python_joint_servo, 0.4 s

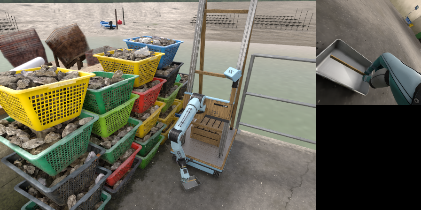R joints 4 106 -1 104 -32 -61 -31, 601 1 70, 7 -5 -100, 63 77 1, 0, tips 16 40 124, 17 53 126, 6 45 63, -10 43 56, -22 42 51. Torso joints 318. Camera 1811 418 1556, -76 -45 -47, -51 86 -1
arm.servo_j([0.065, 1.843, -0.023, 1.809, -0.565, -1.069, -0.549])
arm.gripper.move(0.000)
arm.move_thumb(0.016, 0.040, 0.124)
arm.move_index(0.017, 0.053, 0.126)
arm.move_middle(0.006, 0.045, 0.063)
arm.move_ring(-0.010, 0.043, 0.056)
arm.move_little(-0.022, 0.042, 0.051)
torso.move(0.318)

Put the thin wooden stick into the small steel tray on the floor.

arm.servo_j([0.066, 1.941, -0.024, 1.666, -0.577, -1.031, -0.524])
arm.move_thumb(0.017, 0.047, 0.122)
arm.move_index(0.018, 0.045, 0.123)
arm.move_ring(-0.011, 0.043, 0.056)
